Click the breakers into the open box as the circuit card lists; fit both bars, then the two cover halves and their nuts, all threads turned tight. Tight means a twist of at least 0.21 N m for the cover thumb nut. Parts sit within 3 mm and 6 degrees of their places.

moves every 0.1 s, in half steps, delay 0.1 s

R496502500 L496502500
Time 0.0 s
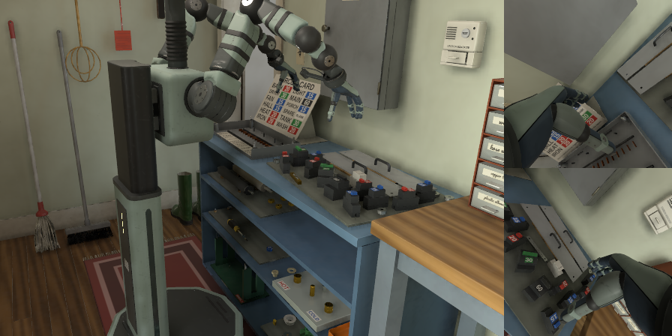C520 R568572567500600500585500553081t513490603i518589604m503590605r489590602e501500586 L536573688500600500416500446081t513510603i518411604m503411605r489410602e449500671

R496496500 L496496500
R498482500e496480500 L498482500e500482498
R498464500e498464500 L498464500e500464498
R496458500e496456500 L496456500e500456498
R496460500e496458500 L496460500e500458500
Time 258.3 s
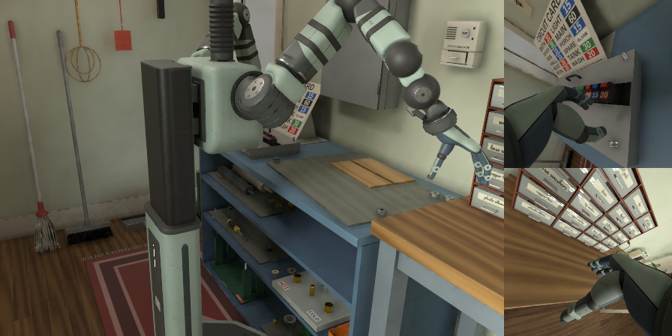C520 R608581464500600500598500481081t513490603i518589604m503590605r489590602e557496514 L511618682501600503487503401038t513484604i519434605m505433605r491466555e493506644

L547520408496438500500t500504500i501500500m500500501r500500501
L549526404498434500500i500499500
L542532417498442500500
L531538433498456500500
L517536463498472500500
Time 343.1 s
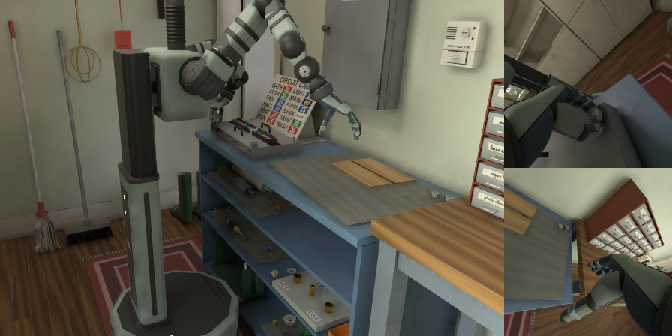C520 R561581547500600500598500478081t513490603i518589604m503590605r489590602e512496598 L459625774500600500557500582028t512481604i520441605m506440606r492466555e451544748

L496500498500432500500
hold
hold
hold
L500502496500500500500
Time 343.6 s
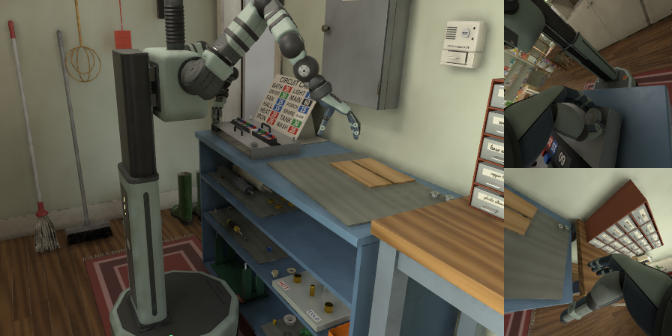C520 R561581547500600500598500478081t513490603i518589604m503590605r489590602e512496598 L458625775500600499520501598028t512481604i520441605m506440606r492466555e443544751

L498502498
Lt500497500i500504500m500504500
Lt500495500i500506500m500506500
Lm500506500
L500502496500502500500t500499500i500501500m500501499
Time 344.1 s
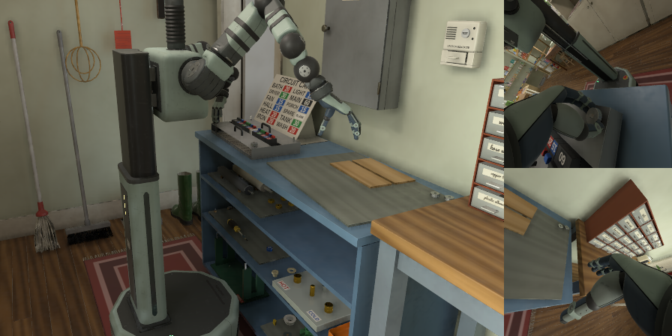C520 R561580547500600500598500478081t513490603i518589604m503590605r489590602e512496598 L458625775500600499520501598023t512479605i520443606m506444606r492466555e443544751

Lt501492498i499504499m500504498r500500499
Lt502483495i498508497m499508496r500500497
L498502498500512500500t502476492i498512496m499511496
L498502498500532500500t502478492
L500502496500558500500t502478493m500511496r500500498
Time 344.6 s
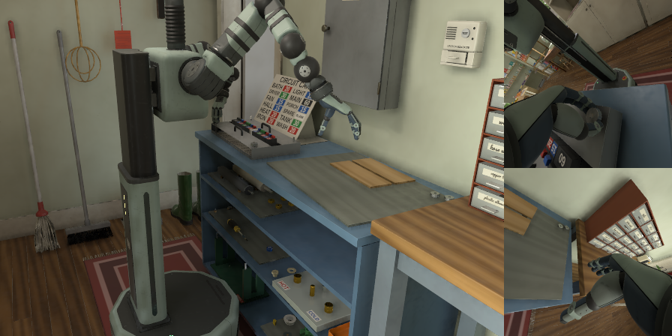C520 R561580547500600500598500478081t513490603i518589604m503590605r489590602e512496598 L458625775500600499528501596020t513478604i520445605m505445605r492466553e447543750

L500502496500586498500r500500498
L498502496500604498500i498512496m500510496r500500498
L498502498500610498500
L496502498500610498500t500478492r500500498
L496502498500612498500
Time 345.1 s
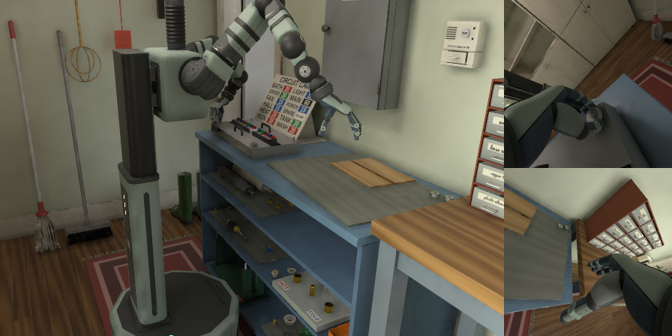C520 R561581547500600500598500478081t513490603i518589604m503590605r489590602e512496598 L458625775500600500591500541020t514478604i520445605m505446605r492466550e458533741

L498502498500612500500
L498502498500612500500t499478492r500499498
L496502498500612498500
L496504498500610498500
L498504498500610498500
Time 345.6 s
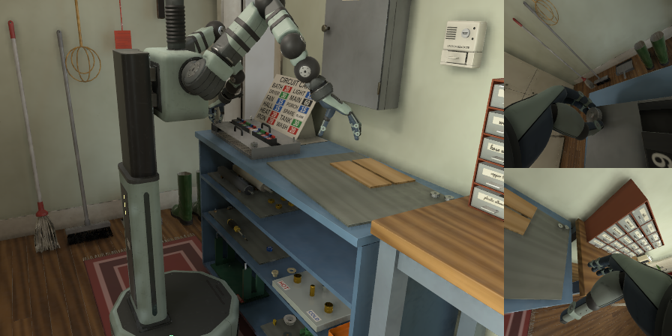C520 R561581547500600500598500478081t513490603i518589604m503590605r489590602e512496598 L458625775500600500586500449020t514478604i520445605m505446605r492465548e459521734

L498504498498610498500r500499499
L498504498498606498500
L498504498500594498500
L498504498500584498500
L498502498500580498500
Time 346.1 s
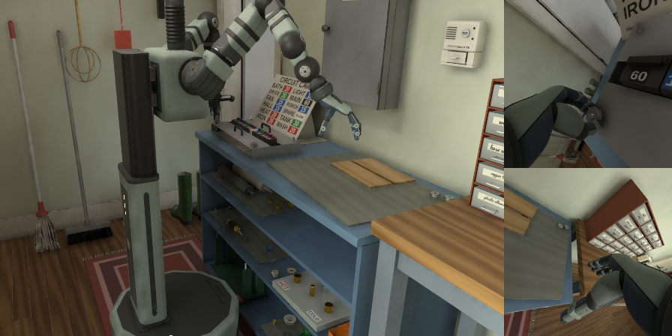C520 R561581547500600500598500478081t513490603i518589604m503590605r489590602e512496598 L457625775499600500496500400020t514477604i520445605m505446605r492464547e447512737

L498502498500580498500t498479493
L498504498500580498500
L498504498498584498500
L498504498498592498500
L498504498500602498500
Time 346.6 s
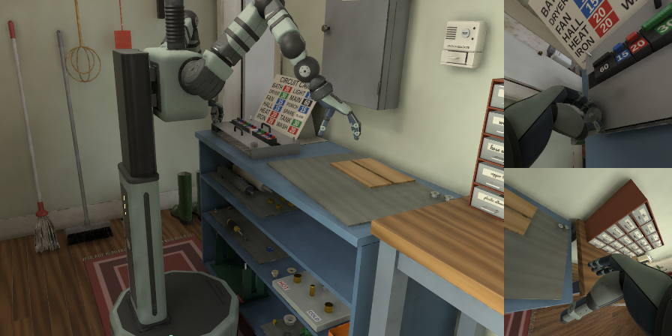C520 R561581547500600500598500478081t513490603i518589604m503590605r489590602e512496598 L457625775499600499426499432020t512477604i520445605m505445605r492464547e425514746

L498502500500606498500
L498502500498610498500
L500502500500610498500
L500502500500610496500
L500502498500612498500
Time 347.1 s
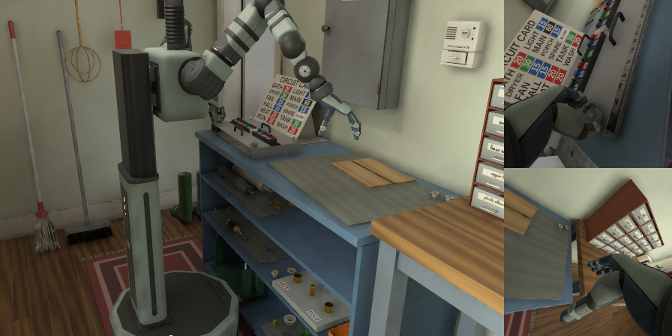C520 R561581547500600500598500478081t513490603i518589604m503590605r489590602e512497598 L457625775499600500404499527020t511478604i520445605m505445605r492464547e424525752

L500502498500612498500
L500500500500610498500t502478492i499511497
L500500500500612498500
L500500498500610500500
L500500498500610500500
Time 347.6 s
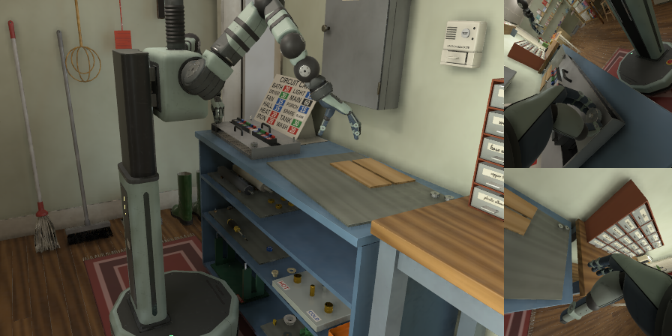C520 R561580547500600500598500478081t513490603i518589604m503590605r489590602e512497598 L457625775500600500467500595020t511478604i521445605m505445605r492464547e432537754

L500500498500612498500
L500500496502610498500e589500463
L500502494502610498500e619480435
L498502494500602500500e628484414
L498502496500588500500
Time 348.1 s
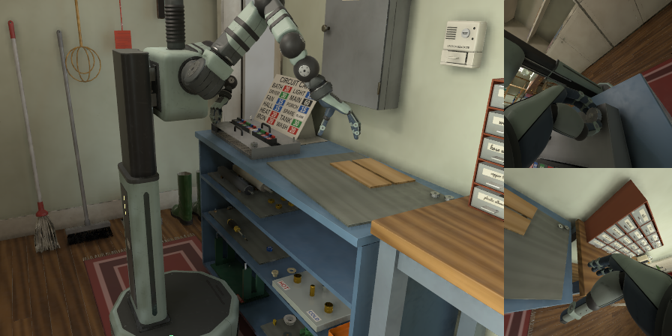C520 R561581547500600500598500478081t513490603i518589604m503590605r489590602e512497598 L458625775500600499574501568020t512478604i521445605m505446605r492464547e461543741

L496502498502578498500
L498500498502552498500
hold
L498502498500502500500
hold
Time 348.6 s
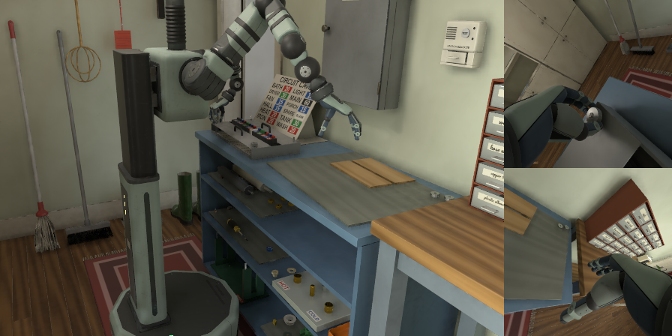C520 R561581547500600500598500478081t513490603i518589604m503590605r489590602e512496598 L458625775500600500596501526020t512478604i521445605m505446605r492464547e475548726

Lt501481494i498510497m500508497
Lt500492498i499504499m500503499
L498502498500494498500t500501500i500499500m500499500
L498502496500478500500
L498502498500458500500t500501500
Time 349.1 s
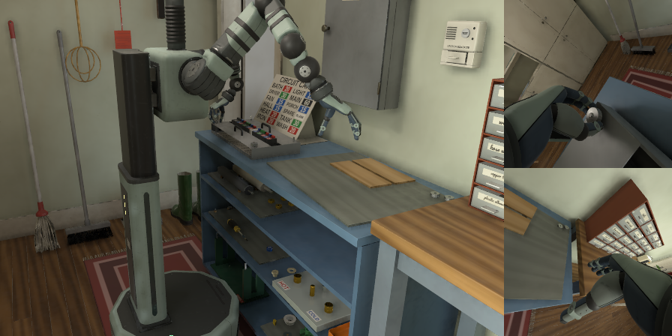C520 R561581547500600500598500478081t513490603i518589604m503590605r489590602e512496598 L458625775500600499595501530023t512479604i521444606m505444605r492464547e473547729

L496502498500432500500i500499500m500499500e414456585
L496502500500412500500t500502500i500498500m500498500
L498500500500400500500t500502500i500497500m500497500
L498500500500394500500
L500500498500390500500t500501500m500498500r500501501
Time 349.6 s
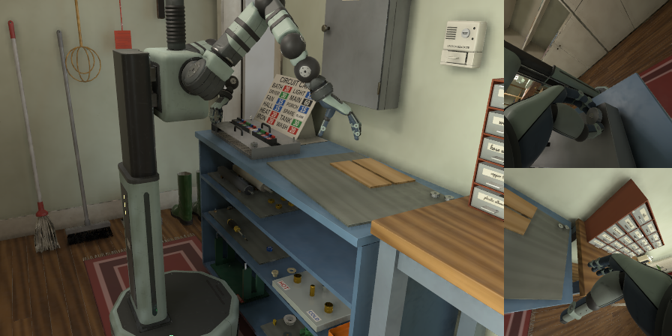C520 R561580547500600500598500478081t513490603i518589604m503590605r489590602e512496598 L457625775500600500548500588028t512482604i521441606m505442605r492464547e445540750

L500500498500390502500t501499500i499499500r500501504
L502502496500392502500i499500500r500502506
L502502496500390500500r500501506
L498502498500390500500r500501505e428446498
L498500500500392500500r500500503
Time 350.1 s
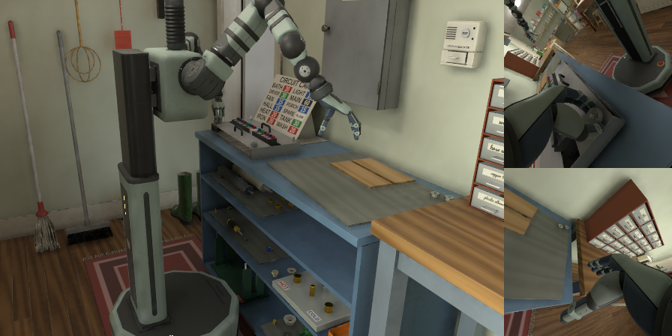C520 R561581547500600500598500478081t513490603i518589604m503590605r489590602e512497598 L458625775499600500456500590029t512482604i520440606m505441605r492466552e428533754

L498500498500390500500
L498502498500392502500
L500502500500392502500
L500502500502390502500
L498502500502390502500
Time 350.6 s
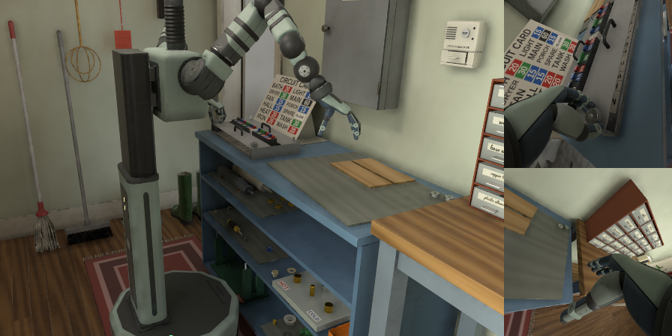C520 R561581547500600500598500478081t513490603i518589604m503590605r489590602e512496598 L457626775499600499400499496028t513481604i520440606m505441605r492466555e412519750

L498500500502392502500
L498500500502400500500e525470484
L500500500502414500500
L500500500502422502500
L500500500502424502500
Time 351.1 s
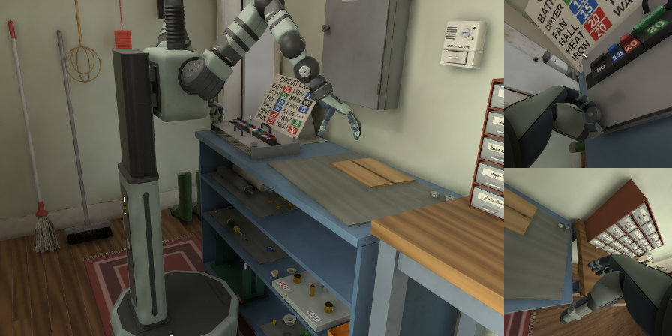C520 R561581547500600500598500478081t513490603i518589604m503590605r489590602e512497598 L457626775500600499444499417028t513481604i520440606m505440605r492466555e422513747

L500502498500424500500
L500502498500422500500
L498502500500414502500
L498502500500404502500
L498502500500396502500
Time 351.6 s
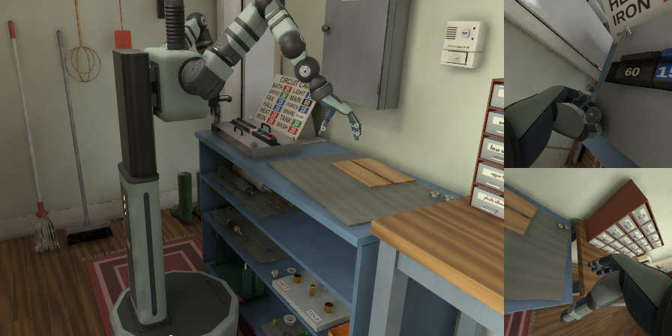C520 R561581547500600500598500478081t513490603i518589604m503590605r489590602e512496598 L457626775500600499509499400028t513481604i520440606m505440605r492466555e442515742

L498502500502390502500
L498502500502388502500
L500502498500388500500
L500502498500390500500
L498502498500390502500
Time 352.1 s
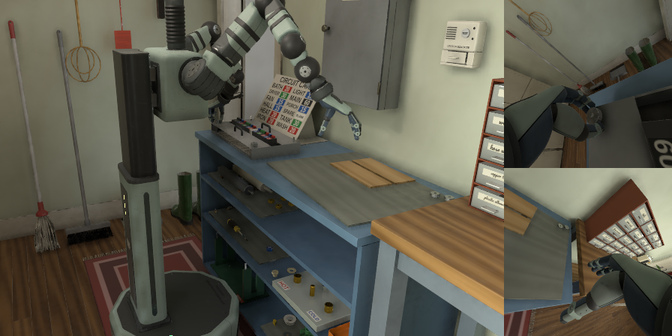C520 R561581547500600500598500478081t513490603i518589604m503590605r489590602e512496598 L458625775500600500594500466028t513481604i520440606m505440605r492466555e455527740

L498502498500388502500
L498502498500390500500
L500504498500390500500e497550514
L500504498500392500500
L500500498500392500500e462530529
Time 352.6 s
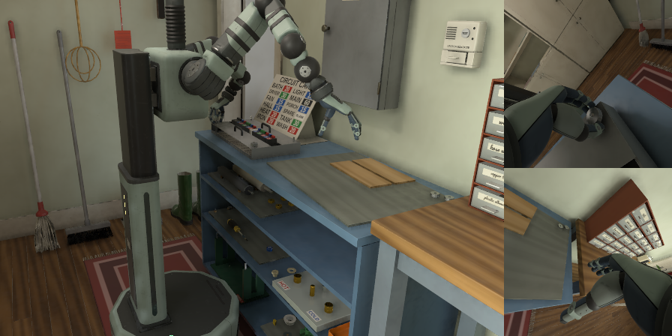C520 R561581547500600500598500478081t513490603i518589604m503590605r489590602e512496598 L459625774499600500576500565028t513481604i520440606m505440605r492466555e455542745

L498500498500392500500e435510537
L496500500500424500500
L496500498500468500500
L500502496
hold
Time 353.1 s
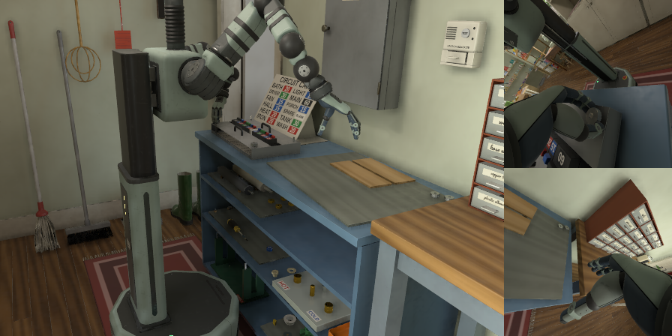C520 R561580547500600500598500478081t513490603i518589604m503590605r489590602e512496598 L458625775500600499519501598028t513481604i520440606m505440605r492466555e444545751

hold
hold
Lt500498500i500504500m500503500
Lt500496500i500506500m500505500
L498502498500502500500t500496500i500506500m500505500
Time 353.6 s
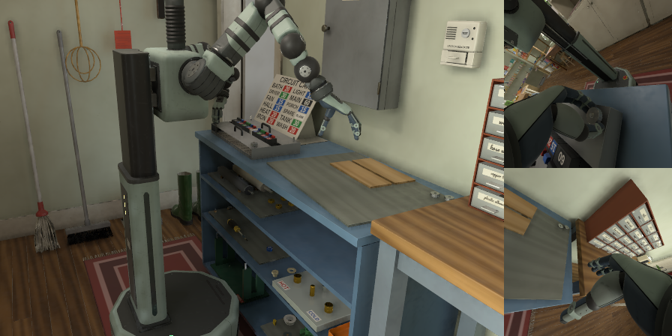C520 R561581547500600500598500478081t513490603i518589604m503590605r489590602e512496598 L459625774499600499519501598027t513481604i520441606m505441605r492466555e444545751

Lt500501500i500501500m500505500
Lt500494499i499505499m500503499
L498502498500506498500t502480494i498512496m500509496r500500498
L498502498500524498500t503468487i497518493m500514493
L498502498500546500500t504465484i497519492m499516492r500500497
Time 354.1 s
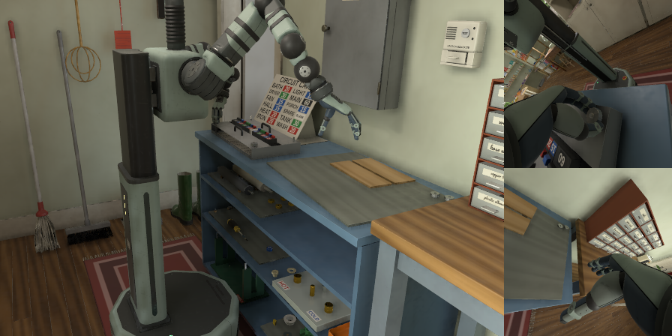C520 R561581547500600500598500478081t513490603i518589604m503590605r489590602e512496598 L458625774500600499525501597020t513478604i520445606m505445605r492466554e446544750

L498502496500574500500i497519492m499516492
L498502496500596498500r500500498
L498500496500606498500i497519493r500500498
L498500496500608500500m501515493r500500498
L496502496500608500500
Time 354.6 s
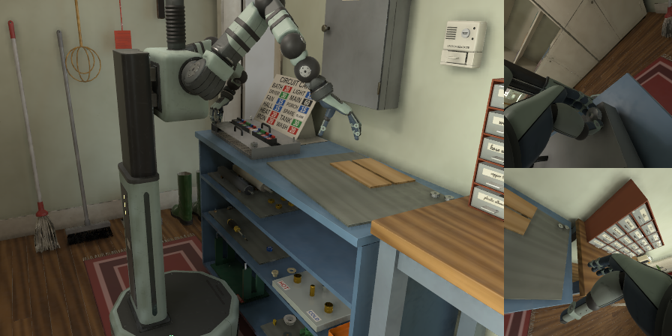C520 R561581547500600500598500478081t513490603i518589604m503590605r489590602e512496598 L458625775500600500582500558019t514477604i520446605m503447604r492466551e456537743

L496502498500608498500r500500498
L496502498500608498500e511438463
L496502498500610498500
L496502498500608500500t502466484r500499499
L496502500500606500500
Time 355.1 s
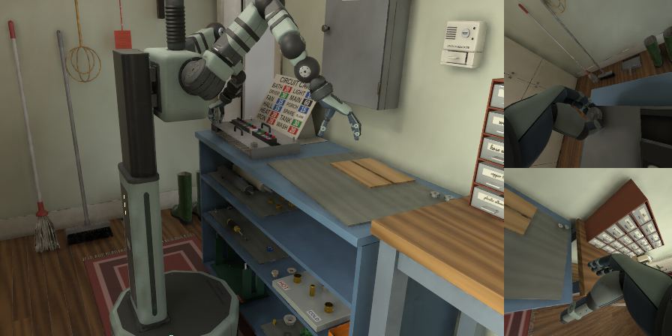C520 R561581547500600500598500478081t513490603i518589604m503590605r489590602e512497598 L458625775500600500587500450019t514477604i520445606m505447605r492466549e460520733

L496502498498606498500
L496502498498606498500
L498504498500602498500t501466484r500499499
L498504498500594498500
L498502498500588498500e428476530
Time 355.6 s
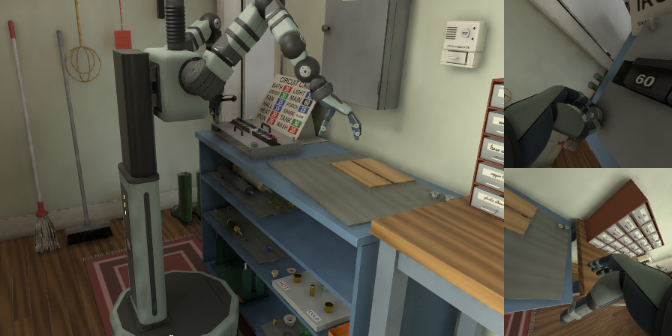C520 R561581547500600500598500478081t513490603i518589604m503590605r489590602e512496598 L457626775499600500506500400019t514477604i520445606m505446605r492465548e449512736

L498502498500582498500
L498502498500578498500
L498502498500580498500
L498502498498584498500
L498502498498590500500
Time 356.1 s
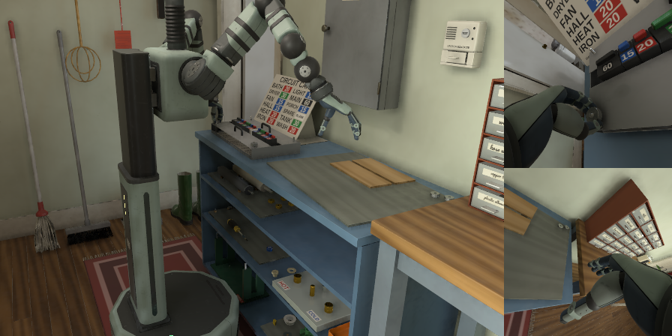C520 R561581547500600500598500478081t513490603i518589604m503590605r489590602e512496598 L457626775500600500440500420019t513477604i520445606m505446605r492464547e432512744

L498502498500600498500
L498502498500606498500
L498502498500608498500
L498502498498602498500
L498502498498582500500
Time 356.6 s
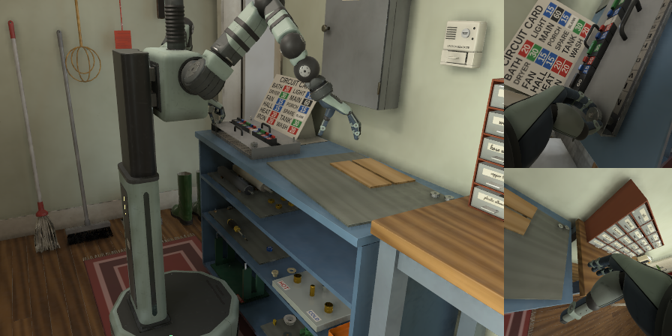C520 R561581547500600500598500478081t513490603i518589604m503590605r489590602e512496598 L457626775500600500401500512019t513477604i520445606m505446605r492464547e425523751

L498502498500560500500
L498500498500540500500
L498500498500526500500
L498500498500520500500
L498500498500520500500
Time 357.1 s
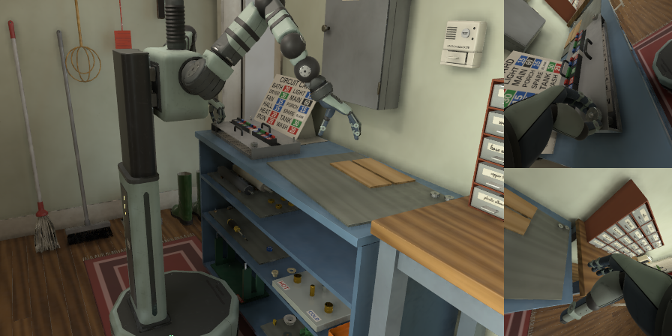C520 R561581547500600500598500478081t513490603i518589604m503590605r489590602e512496598 L457626775500600500415500553019t512477604i520445606m505446605r492464547e427528753

L498500498500522500500
L498500498500530500500
L500500496500546498500
L500500498500558498500
L500500498500562498500
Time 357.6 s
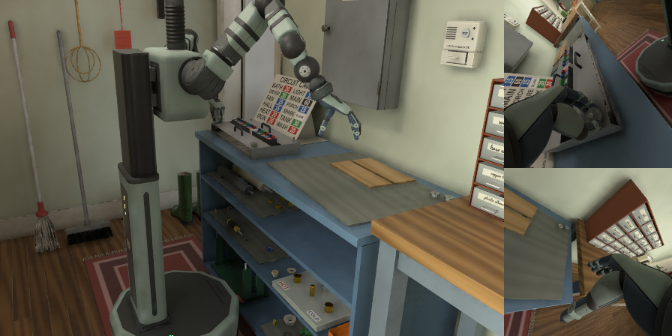C520 R561581547500600500598500478081t513490603i518589604m503590605r489590602e512496598 L457626775500600500434500575019t512477604i520446606m505446605r492464547e429532754

L500498496502564500500
L500498496502564500500
L500498496500564498500
L498498496500564498500
L498498496500564500500
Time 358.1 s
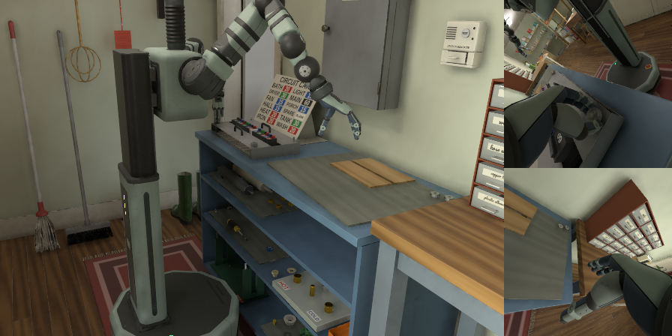C520 R561581547500600500598500478081t513490603i518589604m503590605r489590602e512496598 L457626775500600499488500599019t513477604i520445606m505446605r492464547e434541754

L498498496500564500500e537508489
L498500496500492500500
hold
hold
hold
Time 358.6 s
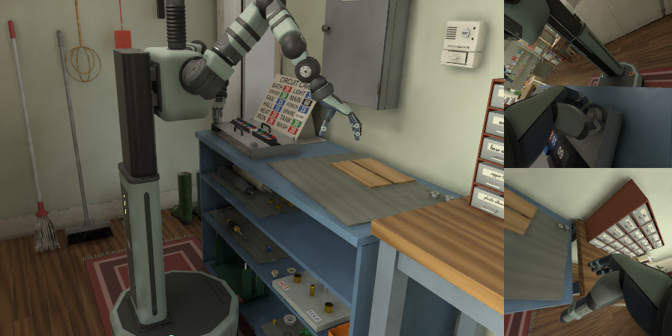C520 R561581547500600500598500478081t513490603i518589604m503590605r489590602e512496598 L457626775500600499510501600019t513477604i520446606m504446605r492464547e437543754

hold
L500498496502512500500
L500498496502526500500
L500498494502532500500t501467484
L500496496502534500500
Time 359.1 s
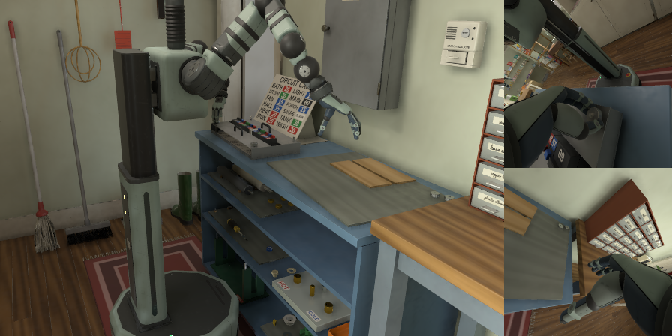C520 R561581547500600500598500478081t513490603i518589604m503590605r489590602e512496598 L458625775500600500522500598019t515477604i520445606m504447605r492464547e441544752

L498498496500534500500e527490488
L498498496500532500500t496466484i497520492
L498496496500524500500
L496498496500518500500t494466484m500512494
L496498496500514500500
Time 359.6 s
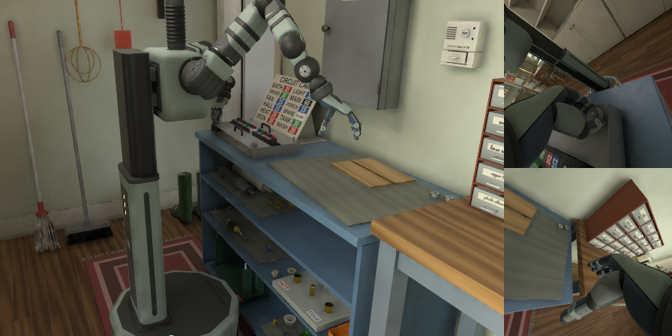C520 R561581547500600500598500478081t513490603i518589604m503590605r489590602e512496598 L458625775500600500547500588018t518477604i519445606m504448605r492464547e447544750

L498498496502512500500e513488491
L498498496502512498500t493466484
L498496496500512498500
L498498496500512500500t492466484e509486491
L498500496500500500500e498492500
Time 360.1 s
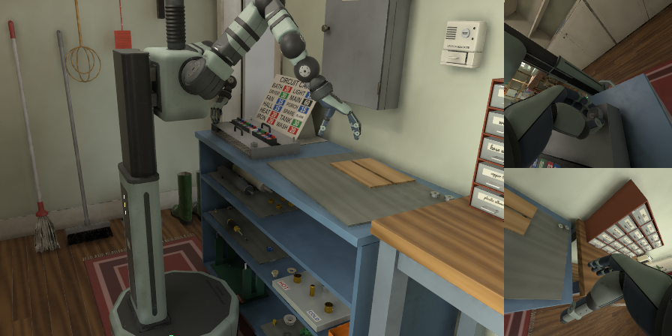C520 R561581547500600500598500478081t513490603i518589604m503590605r489590602e512496598 L458625775500600500555500584018t518477604i519445606m503448605r492464547e450543748

Lt491466484m502513494e490498505
hold
Lt490466483m501512494
hold
Lt493469486i498517494m500510495
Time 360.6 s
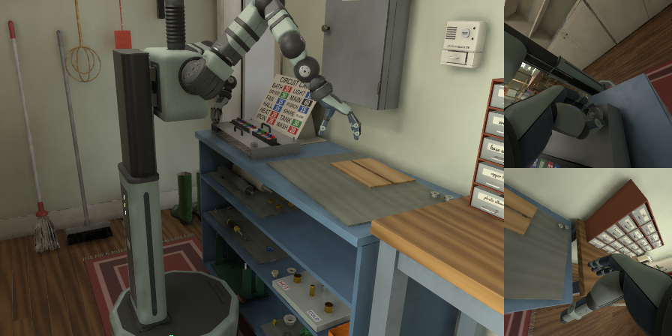C520 R561581547500600500598500478081t513490603i518589604m503590605r489590602e512496598 L458625775500600500554500584019t517478604i519445606m505448605r492464547e449543748

Lt495487496i500507498m501504498
Lt501500500i501500500m501500500
Lt501501500i500499500m501500500
Lm501499500
Lt499500500i499499500
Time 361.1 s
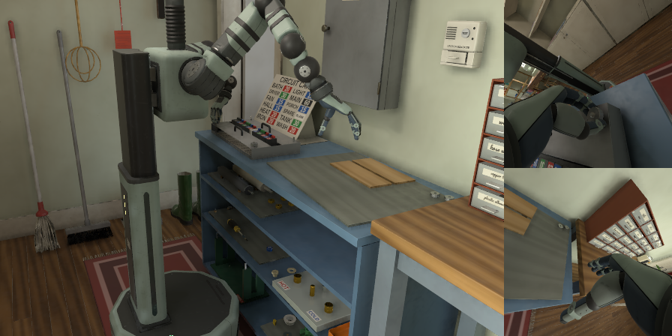C520 R561581547500600500598500478081t513490603i518589604m503590605r489590602e512496598 L458625774500600500554500584023t519480605i520443606m505446605r492464547e450543748

Lt499501500i499498500m500498500
Lt498504500i500495500m500493500r500501502
Lt495508499i500492499m500489499r500501504
Lt495508499i501492499m500488499r500502505
Lt497505500m500493500r500501505
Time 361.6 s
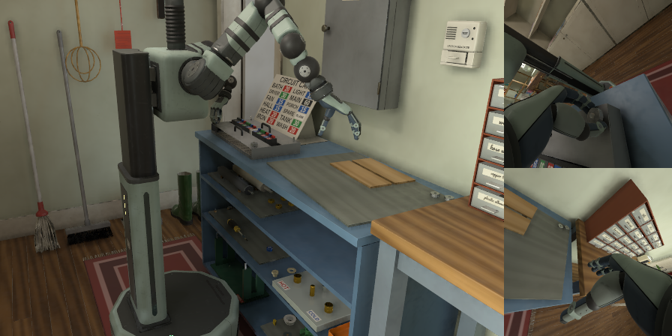C520 R561581547500600500598500478081t513490603i518589604m503590605r489590602e512496598 L458625775500600500555500584035t515485604i519438605m505438605r492465550e450543748

Lt498501500r500501504
Lr500500503
Lm500501500
hold
L498498498
L498492498e502476496
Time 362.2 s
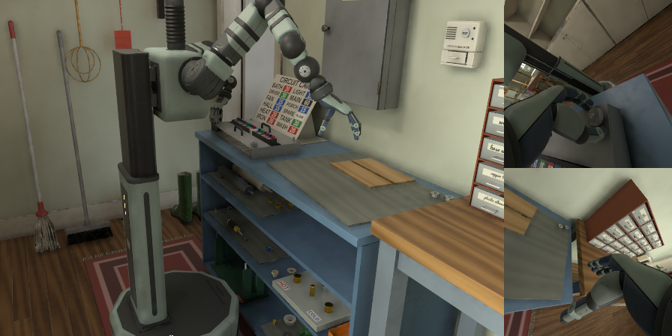C520 R561581547500600500598500478081t513490603i518589604m503590605r489590602e512496598 L458625775500600500555500584042t513488604i520433605m505433605r492466555e450543748

L498484498e500472496
L500476496
L498482498
hold
hold
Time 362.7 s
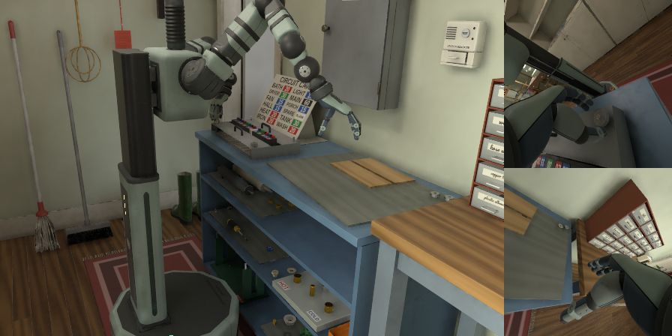C520 R561581547500600500598500478081t513490603i518589604m503590605r489590602e512496598 L458620775500600500555500584042t513488604i520433605m505433605r492466555e450539748

L500502498
hold
L498500496500490500500
L498498498500478500500
L498496498500460500500
L496494498500446500500
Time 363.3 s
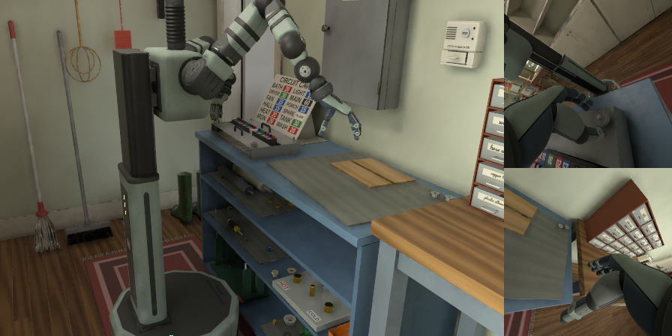C520 R561581547500600500598500478081t513490603i518589604m503590605r489590602e512496598 L458620775500600500548500588042t513488604i520433605m505433605r492466555e447538749

L498494498500436500500
L500494498500428498500
L500492496500426498500
L498492496500426500500
L500492498500426500500
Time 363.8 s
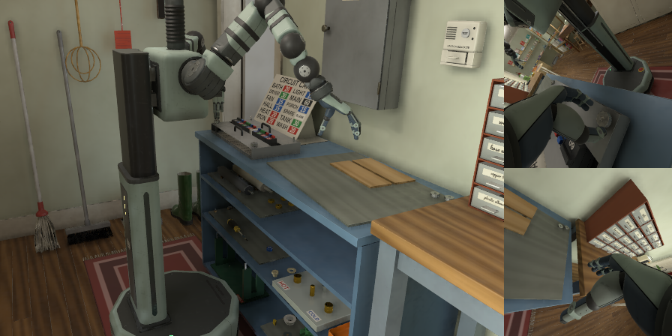C520 R561580547500600500598500478081t513490603i518589604m503590605r489590602e512496598 L457618774501600501480500598042t513488604i520433605m505433605r492466555e431530753

L500492498500426498500
L500494498500428498500
L500494498500428500500
L498492498500428500500
L498492498502430500500
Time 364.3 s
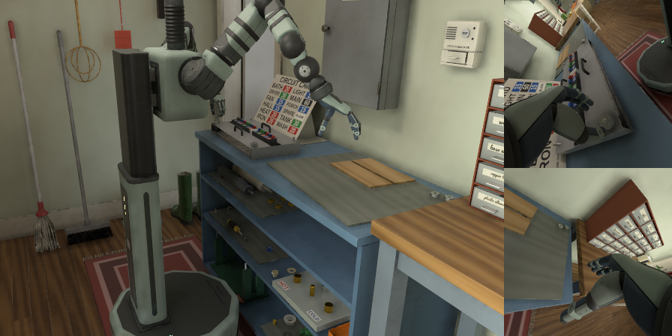C520 R561580547500600500598500478081t513490603i518589604m503590605r489590602e512496598 L458616774501600501421500561042t513488604i520433605m505433605r492466555e422519750

L500494498502440500500
L498496500500450500500e481466481
L498498500500462500500
L498498498500474500500
L500498498500488500500
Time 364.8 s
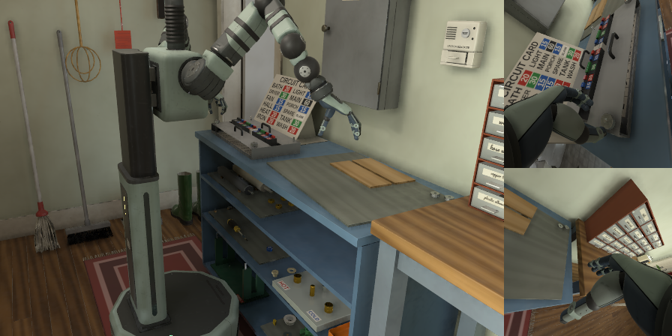C520 R561581547500600500598500478081t513490603i518589604m503590605r489590602e512496598 L457615774501600502402500519042t513488604i520433605m505433605r492466555e418513747

hold
hold
hold
L498502498
B500498498
B502491488
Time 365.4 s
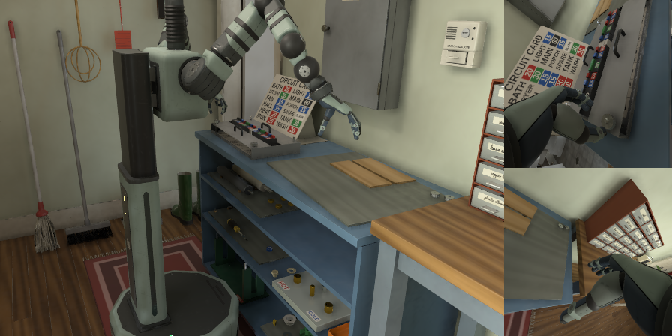C520 R561580547500600500598500478081t513490603i518589604m503590605r489590602e512496598 L458614774501600502401500514042t513488604i520433605m505433605r492466555e419512746

B505479474
B507467460
B508456447
B509449438
B510443431
